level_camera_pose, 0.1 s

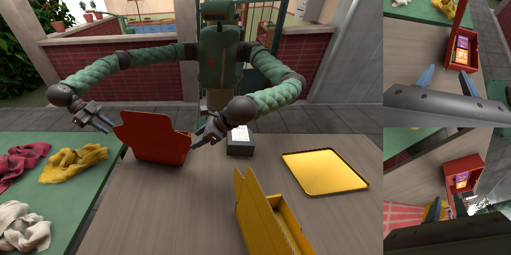R -379 447 567, 69 71 -14, 24 -5 97, 30. L -10 447 474, -68 71 20, 24 -4 97, 60. Base. Camera 635, -4 63 77, 100 6 0
R405612392569571486524495597030 L497612369432571520524496597060 B500500500

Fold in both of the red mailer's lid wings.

R408614392 L495614369
